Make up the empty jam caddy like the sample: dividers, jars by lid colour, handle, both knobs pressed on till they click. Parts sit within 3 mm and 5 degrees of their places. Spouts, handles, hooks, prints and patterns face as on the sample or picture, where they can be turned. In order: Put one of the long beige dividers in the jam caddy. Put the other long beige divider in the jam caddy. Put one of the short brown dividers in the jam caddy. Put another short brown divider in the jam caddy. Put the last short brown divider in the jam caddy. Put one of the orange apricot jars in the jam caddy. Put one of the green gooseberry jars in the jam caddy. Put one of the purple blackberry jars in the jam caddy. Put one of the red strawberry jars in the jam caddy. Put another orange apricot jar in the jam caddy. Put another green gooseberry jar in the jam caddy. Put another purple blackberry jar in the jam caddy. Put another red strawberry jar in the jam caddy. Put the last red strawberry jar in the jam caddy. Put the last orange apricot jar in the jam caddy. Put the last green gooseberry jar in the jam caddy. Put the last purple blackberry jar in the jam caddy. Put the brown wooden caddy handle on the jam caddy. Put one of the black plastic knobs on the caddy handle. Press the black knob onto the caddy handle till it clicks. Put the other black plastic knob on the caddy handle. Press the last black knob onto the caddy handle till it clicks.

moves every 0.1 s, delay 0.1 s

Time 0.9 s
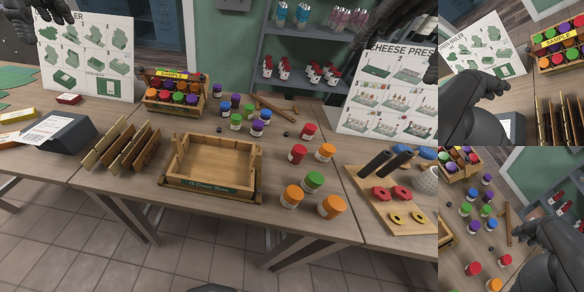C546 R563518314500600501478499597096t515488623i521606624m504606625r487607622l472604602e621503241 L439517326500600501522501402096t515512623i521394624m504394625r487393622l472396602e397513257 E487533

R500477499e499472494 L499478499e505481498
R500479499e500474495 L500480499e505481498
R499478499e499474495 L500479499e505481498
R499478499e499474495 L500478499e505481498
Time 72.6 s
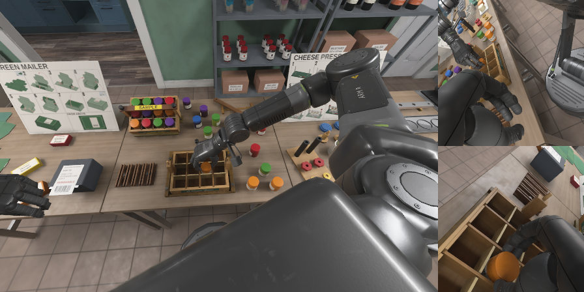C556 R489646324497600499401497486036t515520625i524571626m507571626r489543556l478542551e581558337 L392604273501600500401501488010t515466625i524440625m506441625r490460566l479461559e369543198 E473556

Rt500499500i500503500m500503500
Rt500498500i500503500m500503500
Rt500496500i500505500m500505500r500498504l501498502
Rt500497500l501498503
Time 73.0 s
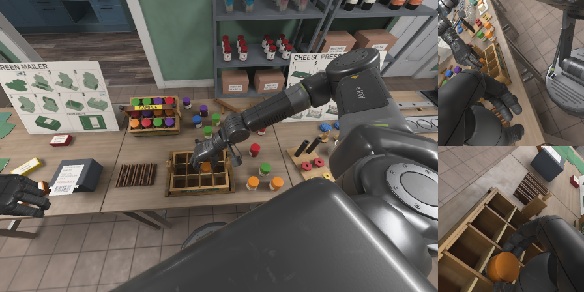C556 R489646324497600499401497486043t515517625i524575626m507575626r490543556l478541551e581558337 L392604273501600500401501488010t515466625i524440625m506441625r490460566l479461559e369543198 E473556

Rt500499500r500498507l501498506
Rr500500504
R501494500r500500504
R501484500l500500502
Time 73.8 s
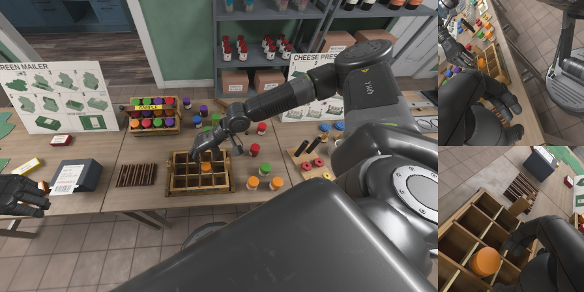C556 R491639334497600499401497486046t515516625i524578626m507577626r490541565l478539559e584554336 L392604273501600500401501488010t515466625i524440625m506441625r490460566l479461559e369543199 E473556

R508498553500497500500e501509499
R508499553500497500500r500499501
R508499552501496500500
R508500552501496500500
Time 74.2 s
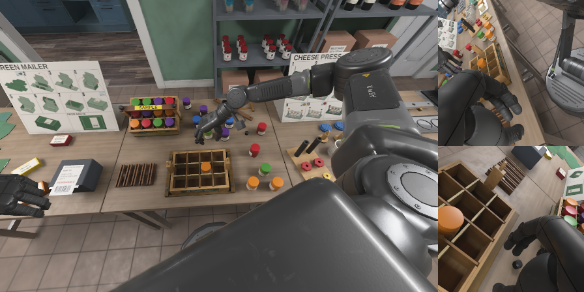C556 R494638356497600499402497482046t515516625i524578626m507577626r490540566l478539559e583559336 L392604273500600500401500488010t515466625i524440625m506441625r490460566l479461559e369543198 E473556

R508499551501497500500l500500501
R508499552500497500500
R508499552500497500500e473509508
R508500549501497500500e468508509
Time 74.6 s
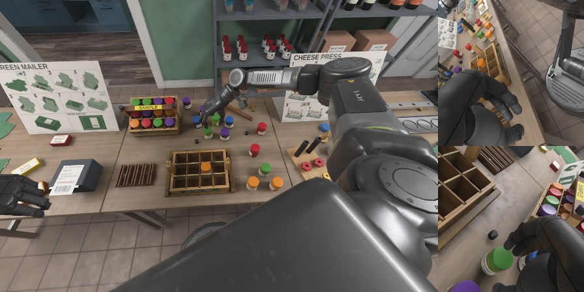C556 R497638374497600499403497478046t515516625i524578626m507577626r490540566l478539560e578563337 L392604273500600500401500488010t515466625i524440625m506441625r490460566l479461559e369543198 E473556

R507498543
R505499532501499500500
R504500519
R502499508 L501499499
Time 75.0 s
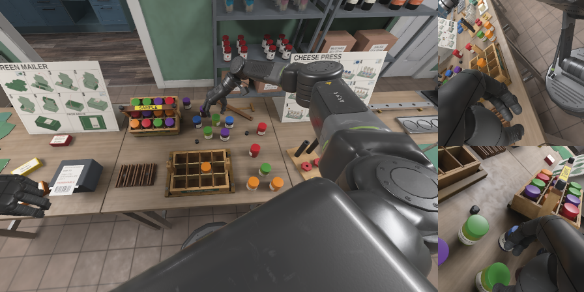C556 R499639391497600499403497475046t515516625i524578626m507577626r490540566l478539560e564567340 L392604273501600500401501488010t515466625i524440625m506441625r490460566l479461559e369543198 E473556

hold
hold
hold
R501509500
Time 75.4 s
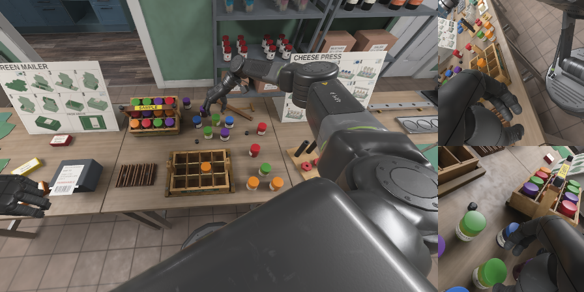C556 R499639391497600499403497475046t515516625i524578626m507577626r490540566l478539560e563567340 L392604273501600500401501488010t515466625i524440625m506441625r490460566l479461559e369543198 E473556

R501518499
R501521499
R501517499
R501510499
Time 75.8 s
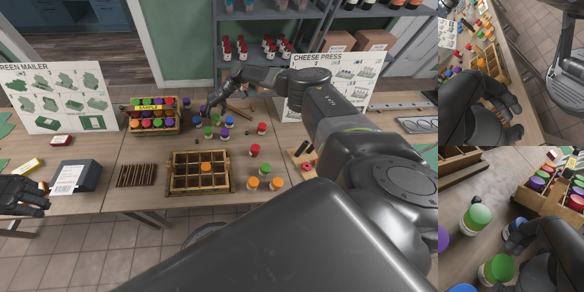C556 R499645391497600499403497475046t515516625i524578626m507577626r490540566l478539560e561570340 L392604273501600500401501488010t515466625i524440625m506441625r490460566l479461559e369543198 E473556

hold
hold
hold
Rt500505500i500494500m500494500
hold
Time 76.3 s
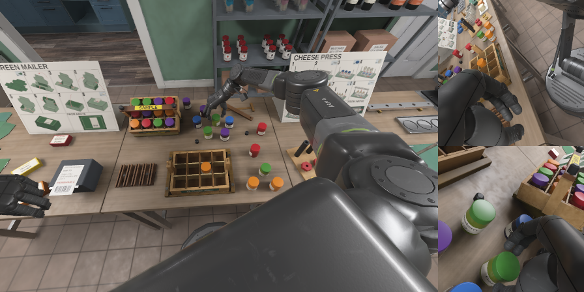C556 R499647391497600500403497475046t515516625i524578626m507577626r490540566l478539560e560572340 L392604273501600500401501488010t515466625i524440625m506441625r490460566l479461559e369543198 E473556

Rt500505500i500493500m500494500
Rt500505500i500493500m500499500
Rt499500500i500498500m500499500
Rt500507499i499496499m499496499r500500499l501500499
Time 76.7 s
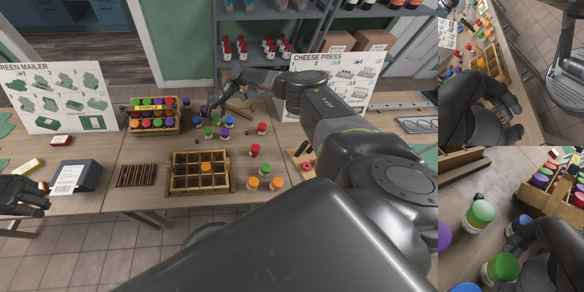C556 R499647391497600500403497475037t515520625i524571626m507572626r490540566l478539560e560572340 L392604273501600500401501488010t515466625i524440625m506441625r490460566l479461559e369543198 E473556

Rt501513497i499494498m499493498r500500497l501500497
hold
R501493499t501514497i499492498m500493498r500500497
R500483499500501500500r500500497l501500498
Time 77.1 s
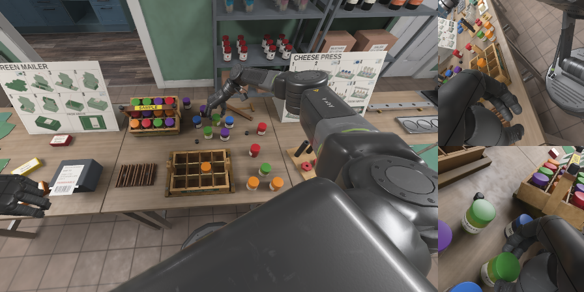C556 R499647391497600499403497475035t515521624i524571626m506571626r490540563l479539557e560572340 L392604273501600500401501488010t515466625i524440625m506441625r490460566l479461559e369543198 E473556

R499473496500505500500m500492498l501501498e518480502
R497469491500512500500r500500497l501501498
R496472484500520500500t502516496i499491498r500500497l500500498
R493477478500528500500t502518496m500491497l500500498
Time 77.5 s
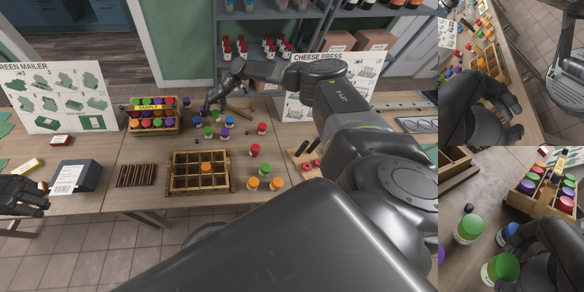C556 R498637389498600500401498487034t515521624i524570625m506571626r490540561l479540555e567565340 L392604273501600500401501488010t515466625i524440625m506441625r490460566l479461559e369543198 E473556

R492483476500530500500t502519496i499490498r500501497l500500498
R491488477500526501500l500501498e515468497
R491492480500522501500i498490498e504467500
R492494482500521500500r500501499l500501499e496468501
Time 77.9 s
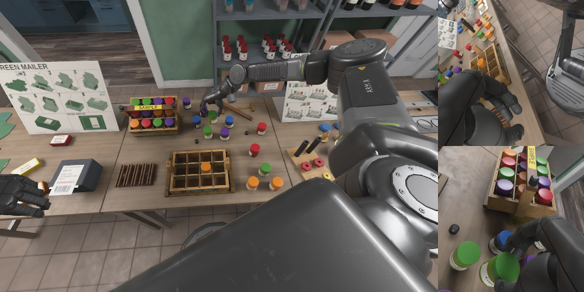C556 R494631380498600502404498528034t515521624i524570626m506570626r490541558l478541552e579550338 L392604273500600500401501488010t515466625i524440625m506441625r490460566l479461559e369543198 E473556

R494496483499519500500e493472501
R495496483499517501500e497485500
R495497483499517500500r500501499l500501499e503500499
R494497484500518500500e505508499
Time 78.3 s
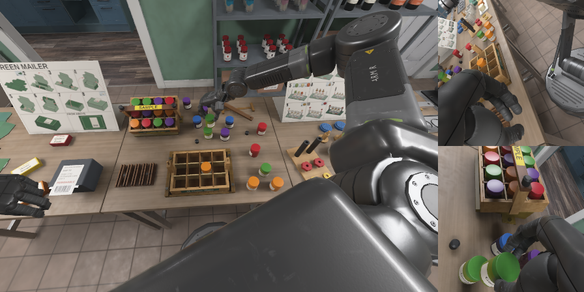C556 R492630374498600501412498548034t515521624i524570626m506570626r490541557l478541552e578543338 L392604273501600500401501488010t515466625i524440625m506441625r490460566l479461559e369543198 E473556

R493498481500523500500
R490498476500530500500r499501499
R488496472501534500500
R487496471501535501500
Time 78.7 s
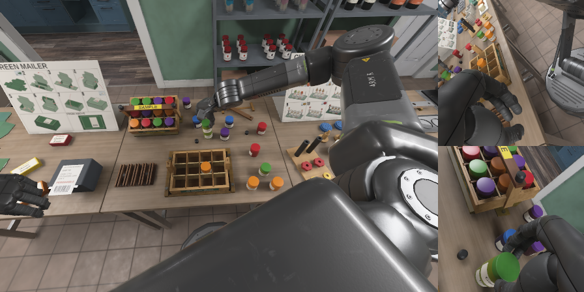C556 R489630365499600501434499575034t515521624i524570626m506570626r490542556l478542551e578548338 L392603273501600500401500488010t515466625i524440625m506441625r490460566l479461559e369543198 E473556

R487498469501536501500e464511510
R488499470500535500500
R488499469500535500500
R489499469500535500500
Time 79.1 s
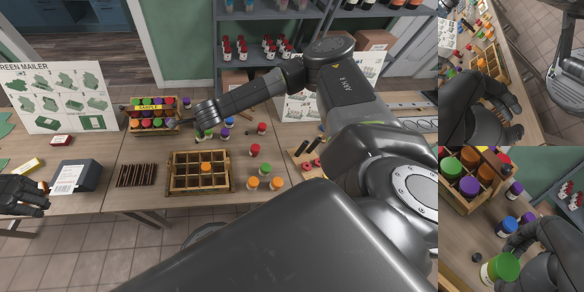C556 R483629353499600503478497597034t515521624i524570626m506570626r490543556l478542551e565554342 L392604273501600500401501488010t515466625i524440625m506441625r490460566l479461559e369543198 E473556

R489500469500535499500e446516501
R489500470499533499500e447515497
R490499471499527499500e456509496
R492499475500518499500e463502495
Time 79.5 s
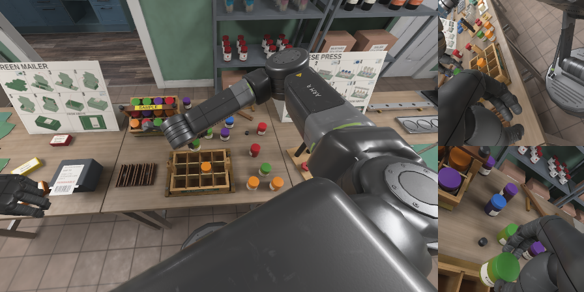C556 R478630341500600502525498597034t515521624i524570626m506570626r490543556l478542551e545561343 L392604273501600500401501488010t515466625i524440625m506441625r490460566l479461559e369543198 E473556

R496499484500510500500e477495497
R499499493e491497499
Re499499500
hold
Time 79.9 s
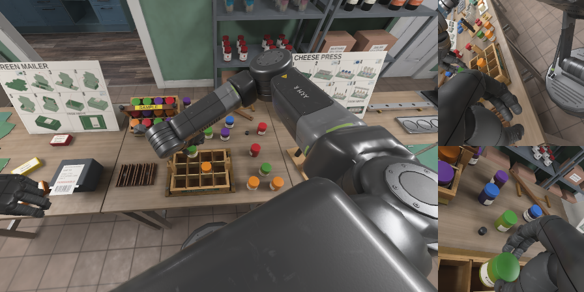C556 R476630335501600502537497593034t515521624i524570626m506570626r490543556l478542551e535561342 L392604273501600500401501488010t515466625i524440625m506441625r490460566l479461559e370543199 E473556

hold
R501505500
R501513500500500499500
R502520500
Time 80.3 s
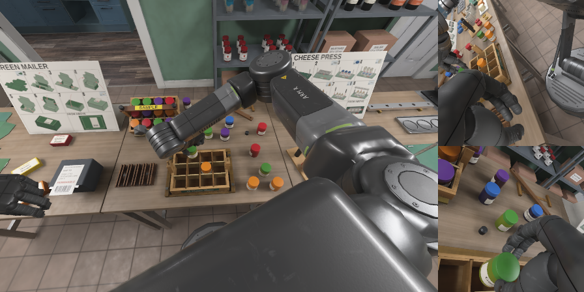C556 R476632336502600502537497593034t515521624i524570626m506570626r490543556l478542551e535562341 L392604273501600500401501488010t515466625i524440625m506441625r490460566l479461559e369543199 E473556

R502523500
R502523500
R501522500e496511497
R501517500e496506498
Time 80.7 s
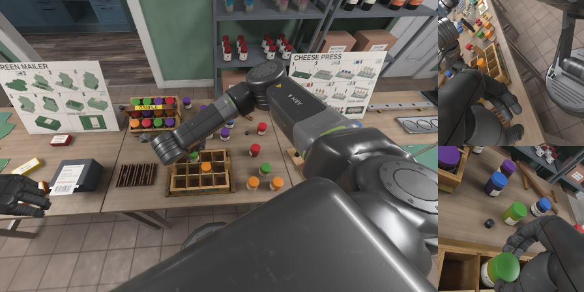C556 R477641336502600502537497593034t515521624i524570626m506570626r490543556l478542551e534567340 L392604273501600500401501488010t515466625i524440625m506441625r490460566l479461559e369543199 E473556

R501511499
R501505499
hold
hold
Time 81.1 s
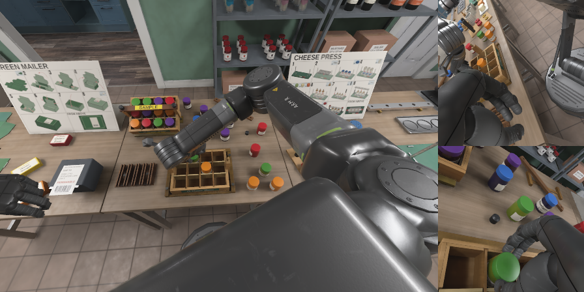C556 R476646336502600502537497593035t515521624i524570625m506571626r490543556l478542551e533569340 L392604273501600500401501488010t515466625i524440625m506441625r490460566l479461559e369543199 E473556

Rt501514497i499493498m500493498
Rt500505499i500497499m500498499
Rt500499500i500501500m500501500
Rt500499500i500501500m500501500
Rt500498500i500502500m500502500
Rt500498500i500502500m500502500
Rt500495500i500507500m500506500r500499501l500499501
Rt500497500i500505500m500505500r501497503l501498505
Rr500500505l500499503
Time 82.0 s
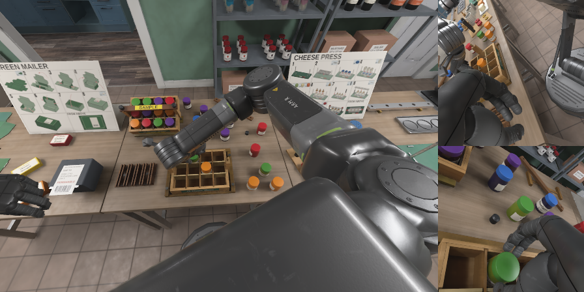C556 R476645336502600502537497593046t515516624i524577626m506577626r490541557l478541552e533569340 L392604273501600500401501488010t515466625i524440625m506441625r490460566l479461559e369543199 E473556

Rr500499504l501498505
R501498500r500500506l500500503
R502489501r500499505
R502480505t500501500m500499500r500500504l500500502
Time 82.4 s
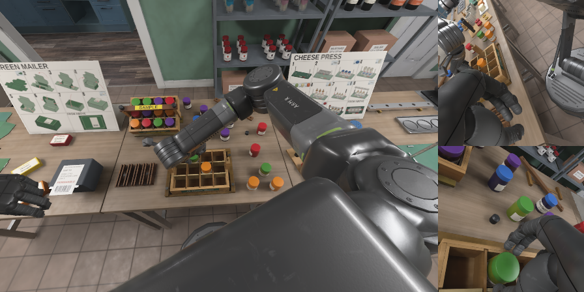C556 R476645336502600502537497593047t515515624i524578626m506578626r490540563l478540557e533569340 L392604273501600500401501488010t515466625i524440625m506441625r490460566l479461559e369543199 E473556

R503480522
R505487539r500500501
R507493552r500500501l501500501e518486505
R507497555500501501500e516488504
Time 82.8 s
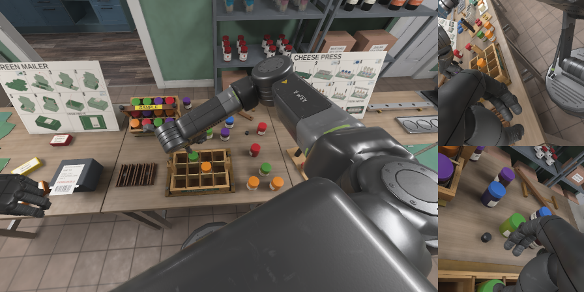C556 R478639347502600502537497593046t515516624i524578626m506577626r490540566l478540558e538565341 L392604273501600500401501488010t515466625i524440625m506441625r490460566l479461559e369543199 E473556

R506499555e510494502
R506499555500501500500l500499501e508497501
R507498554501501500500e504497501
R507499554e500498501
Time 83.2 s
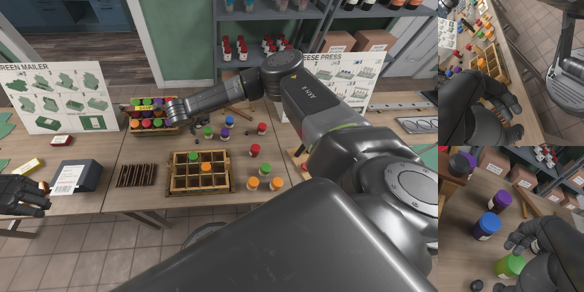C556 R480639372502600502538498592046t515516624i524578626m506577626r490540566l479539559e543561342 L392604273501600500401501488010t515466625i524440625m506441625r490460566l479461559e369543198 E473556

R507499554501501501500
R506498554500502501500
R506499552
R506499549
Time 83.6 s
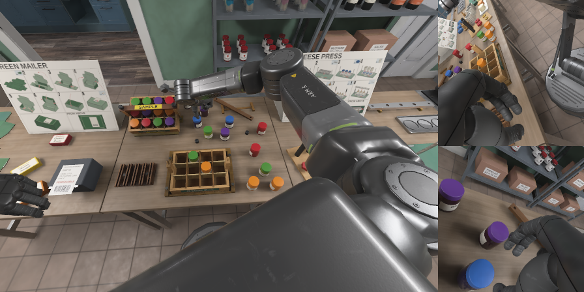C556 R482638392501600501540498592046t515516624i524578626m506577626r490540566l478539560e542561342 L392603273501600500401501488010t515466625i524440625m506441625r490460566l479461559e369543198 E473556

R505499539
R504499527
R502500513
R501500504501501500500
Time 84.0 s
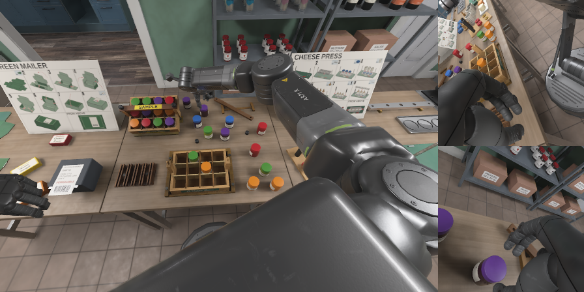C556 R484638406501600501540498592046t515516624i524578626m506577626r490540566l478539560e537563341 L392603273501600500401501488010t515466625i524440625m506441625r490460566l479461559e369543198 E473556

hold
R501499499
Re498498500
hold
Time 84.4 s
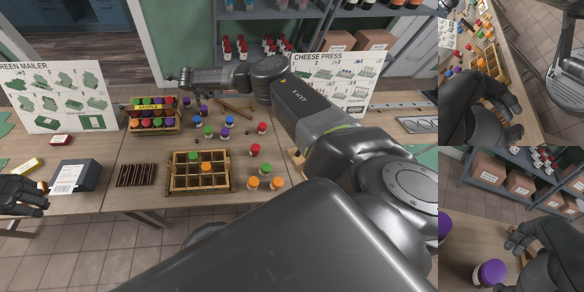C556 R484638407502600502541498591046t515516624i524578626m506577626r490540566l478539560e536564341 L392604273501600500401501488010t515466625i524440625m506441625r490460566l479461559e369543198 E473556

hold
hold
R501509499
R501518499
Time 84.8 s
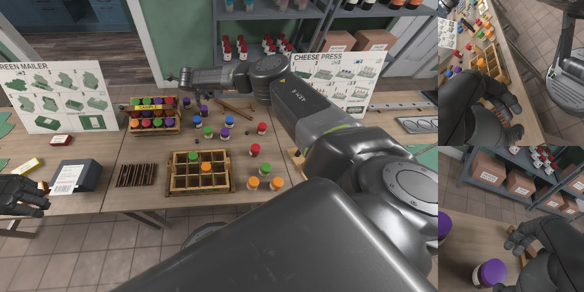C556 R484639407502600502541497591046t515516624i524578626m506577626r490540566l478539560e535564341 L392604273501600500401501488010t515466625i524440625m506441625r490460566l479461559e369543198 E473556

R501522499500500501500
R501517500
R501510499
hold
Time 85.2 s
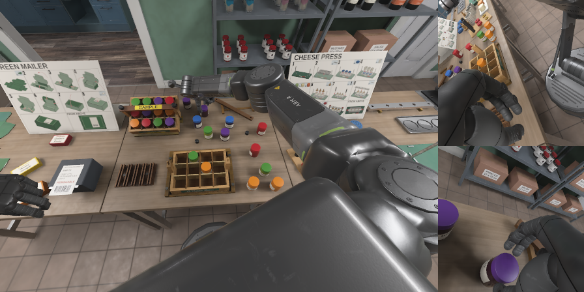C556 R484647407501600502541498591046t515516624i524578626m506577626r490540566l478539560e533569339 L392604273501600500401501488010t515466625i524440625m506441625r490460566l479461559e369543198 E473556

hold
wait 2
R501499500t500505500i499494500m500494500
hold
Rt500505500i500494500m500494500
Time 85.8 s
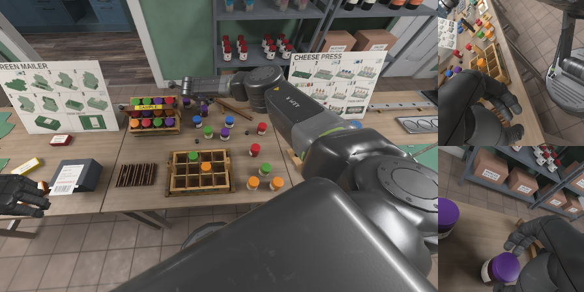C556 R484647407501600502541498591039t515519624i524573626m506573626r490540566l478539560e533569339 L392604273501600500401501488010t515466625i524440625m506441625r490460566l479461559e369543198 E473556

Rt500504500i500494500m500494500
Rt500499500i500494500m500499500
Rt500503500i500498500m500498499
Rt501511498i499497499m500496498r500500498l501500498
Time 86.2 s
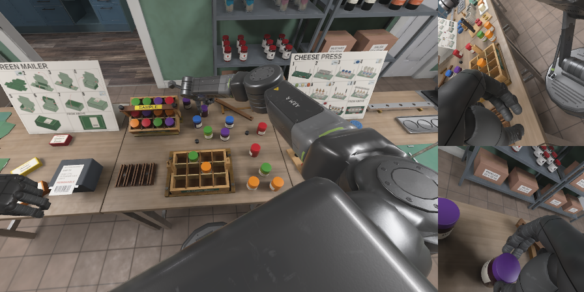C556 R484647407501600502541498591037t515518625i524570626m506571626r490540566l478539560e533569339 L392604273501600500401501488010t515466625i524440625m506441625r490460566l479461559e369543198 E473556

Rt502518496i499495498m500493497r500500497
R501493499t501514497i499495498m500494498l501500497
R501482499500499500500t501513497i499493498m500493498r500500497l501500497
R501471497501495500500t500514498m500492498r500500497e513479507
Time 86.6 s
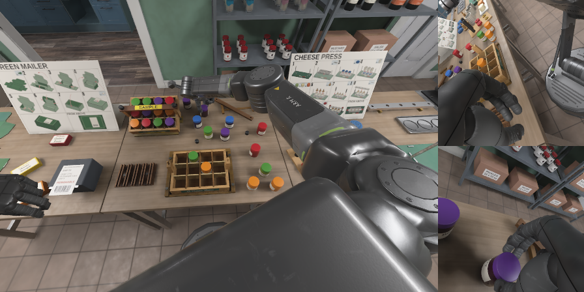C556 R484646407501600502541498591034t515521624i524571625m506571625r490540564l479539557e533569339 L392604273501600500401501488010t515466625i524440625m506441625r490460566l479461559e369543198 E473556

R501466492500488500500t501515497i499492499m500491498r500500497l501500498
R501467485500480500500t501517496i499491498m500491497r500500497l500500498
R500471478500472500500t501519496m500490497l500500498
R500478472500467500500r500501497l500500498
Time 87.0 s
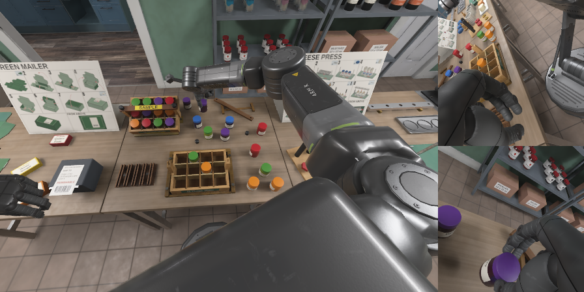C556 R483633403501600503521497598034t515521624i524570625m506570626r490540560l479539554e543560342 L392604273501600500401501488010t515466625i524440625m506441625r490460566l479461559e369543198 E473556

R500484468499466500500l500501498e540483500
R499489466499466500500r500501498
R498492465499465501500
R498495464499465501500r499501499l500501499
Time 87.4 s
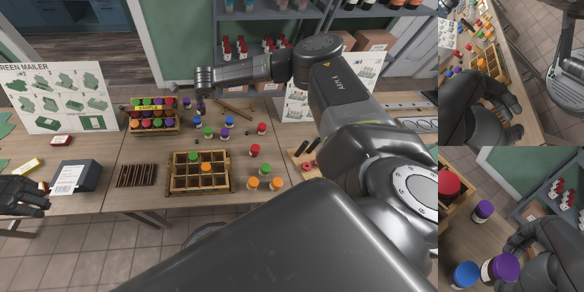C556 R482628388500600502467498594034t515521625i524570625m507570626r490541557l479540552e563553342 L392604273501600500401501488010t515466625i524440625m506441625r490460566l479461559e369543198 E473556

R499496464500465500500e527493495
R499498464500465500500e519490496
R499499464499466500500r500501499l500501499
R498498464499466501500
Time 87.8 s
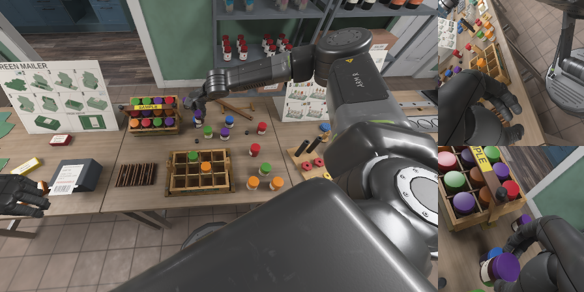C556 R481627375499600502430498572034t515521625i524570625m507570626r490542557l478541551e570550341 L392604273501600500401501488010t515466625i524440625m506441625r490460566l479461559e369543198 E473556

R498499464499465501500
R499499465500466500500
R498498465500466500500
R498498464500465500500
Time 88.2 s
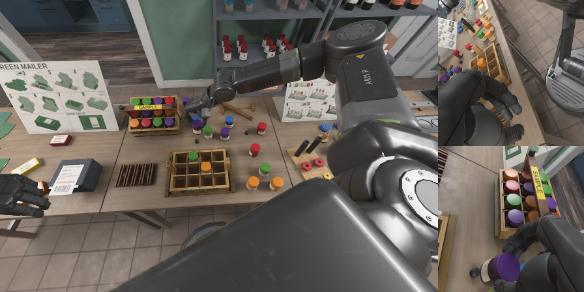C556 R480627361498600501405498531034t515521625i524570625m507570626r490542556l478542551e574547339 L392604273501600500401501488010t515466625i524440625m506441625r490460566l479461559e369543198 E473556

R498498464500465500500
R498499463499464500500
R498499463499464500500
R498499464500464500500e489513503
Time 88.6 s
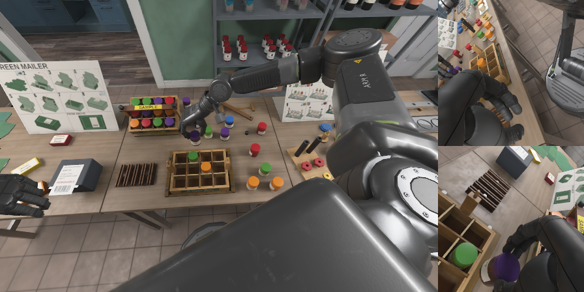C556 R478627344498600499403498476034t515521625i524570625m507570626r490542556l478542551e574552340 L392604273501600500401501488010t515466625i524440625m506441625r490460566l479461559e369543198 E473556

R499499465500465500500e487510503
R498499464500466500500e483509504
R498499463499467500500e480510504
R499503467499472500500e479507504
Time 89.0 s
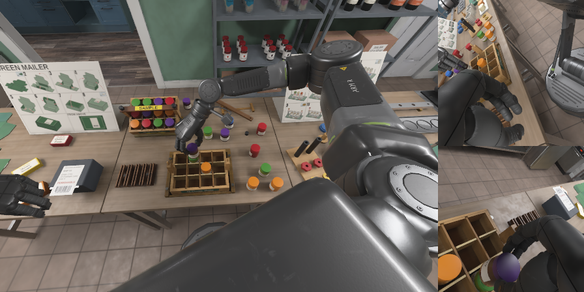C556 R477627329499600498426498433034t515521625i524570625m507570626r490542556l478542551e567556341 L392604273501600500401501488010t515466625i524440625m506441625r490460566l479461559e369543198 E473556

R499506475500480500500e484508502
R501509484500488500500e490508501
R501504493e494502501
Re499501500
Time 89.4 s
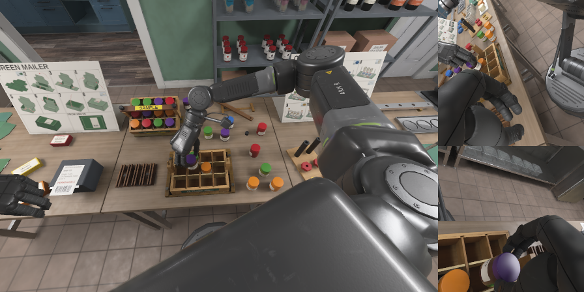C556 R477630322499600498440497420034t515521625i524570625m507570626r490542556l478542551e562558342 L392604273501600500401501488010t515466625i524440625m506441625r490460566l479461559e369543198 E473556

R501498500500500500500
hold
hold
R502505500500498501500
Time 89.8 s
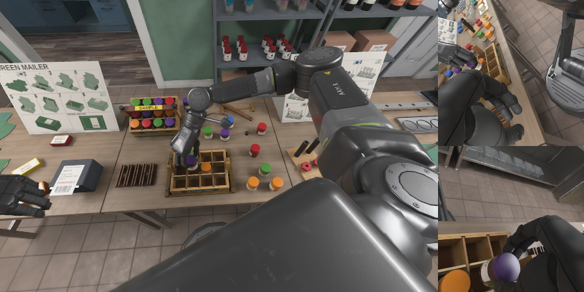C556 R477630322499600497441497420034t515521625i524570625m507570626r490542556l478542551e562559342 L392604273501600500401501488010t515466625i524440625m506441625r490460566l479461559e369543198 E473556

R502512500501495501500
R501519500
R501523499e492510500
R501524499
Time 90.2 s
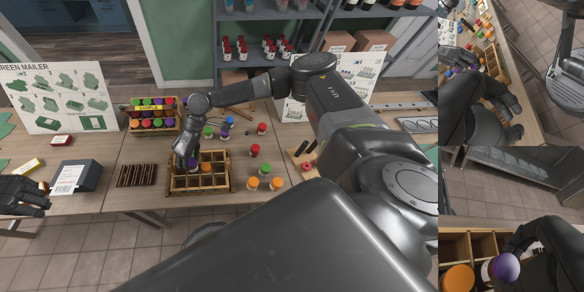C556 R477636323498600498444498417034t515521625i524570625m507570626r490542556l478542551e561562342 L392604273501600500401501488010t515466625i524440625m506441625r490460566l479461559e369543199 E473556

R502522499
R502516500
R501511499
R501505500
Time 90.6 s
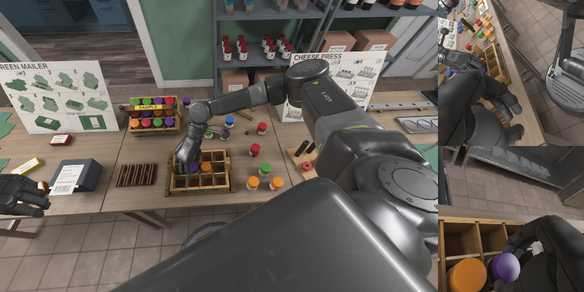C556 R477645322498600498444498417034t515521625i524570625m507570626r490542556l478542551e559566341 L392604273501600500401501488010t515466625i524440625m506441625r490460566l479461559e369543198 E473556

R501501500500499500500t500519495m499491497r500501500
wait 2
Rt500514497i500494499m500493498
Rt500505500i500498500m500498500
Rt500499500i500501500m500501500
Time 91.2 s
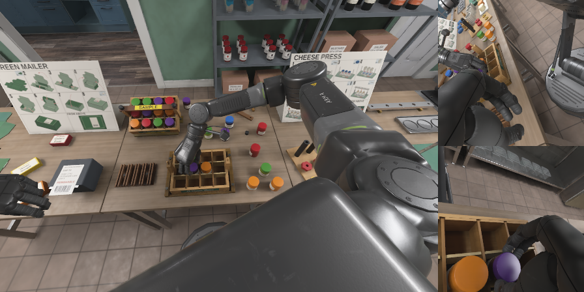C556 R477645323499600498445498417037t515520625i524571626m506571626r490543556l478542551e558567341 L392604273501600500401501488010t515466625i524440625m506441625r490460566l479461559e369543198 E473556

Rt500499500i500501500m500501500
Rt500499500i500502500m500502500
Rt500498500i500502500m500502500
Rt500495500i500506500m500506500r500499501l500499501
Rt500496500r500500503l501497503
Rt500498500r500499504l500499504
Rr500499503l500499503
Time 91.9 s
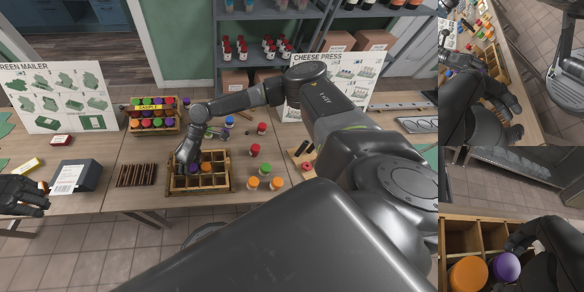C556 R477646323499600498445498417047t515515625i524577626m506577626r490542558l478540552e558567341 L392604273501600500401501488010t515466625i524440625m506441625r490460566l479461559e369543198 E473556

R501498499t500501500r500497504l500500506
R501489499r500498504
R502477502500501500500
R507467513500506500500r500500502e515481501
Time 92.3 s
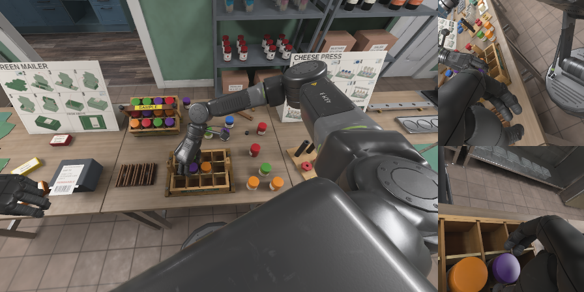C556 R477644322499600498445498417047t515516625i524578626m506578626r490540562l478539558e559567341 L392604273501600500401501488010t515466625i524440625m506441625r490460566l479461559e369543198 E473556

R512464526500510500500r500500502l501500501e521478500
R516471539500517500500r500500502e526481498
R519483546500521500500
R521492550500524500500
